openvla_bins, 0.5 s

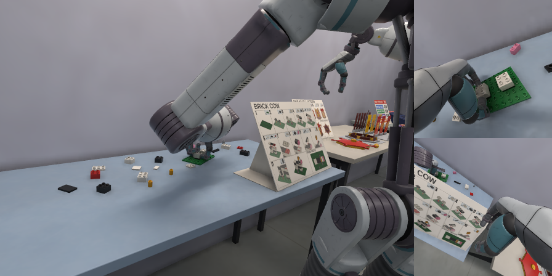R 580 -222 1165, 6 100 8, -65 -2 76, 45, tips 21 26 153, 30 90 155, 5 91 154. L -48 96 1199, -15 97 21, 93 21 -29, 14, tips 23 -35 132, 26 -82 135, 9 -56 78. Base. Camera 394, 9 -97 -24

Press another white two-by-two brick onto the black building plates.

128 128 128 128 128 128 96 128 128 128 128 128 128 128 128 128 127 134 129 128 128 128 0 128 128 128 128 128 128 128 128 128 128 128 128
